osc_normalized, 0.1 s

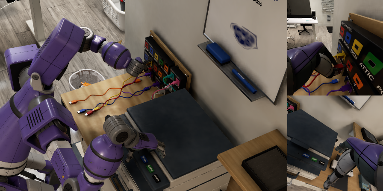R 340 -481 459, 0 0 -100, 100 0 0, 96, tips 15 -12 123, 21 106 124, 4 106 125, -13 107 122. L 664 220 167, 60 6 -79, 10 -99 0, 3, tips 18 -34 124, 16 -59 125, 7 -45 62, -10 -44 55. Base. Camera -61 -1308 1675, 30 64 -71, 92 -38 4

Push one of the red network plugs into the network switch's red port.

[0.000, 0.000, 0.000, 0.000, 0.000, 0.000, -1.00, 0.000, 0.000, 0.000, 0.000, 0.000, 0.000, 0.000, 0.000, 0.000, 0.000, 0.000, 0.000, 0.000, 0.000, 0.000, 0.000, 0.000, 0.000, 1.00, 0.000, 0.000, 0.000, 0.000, 0.000, 0.000, 0.000, 0.000, 0.000, 0.000, 0.000, 0.000, 0.000, 0.000, 0.000]
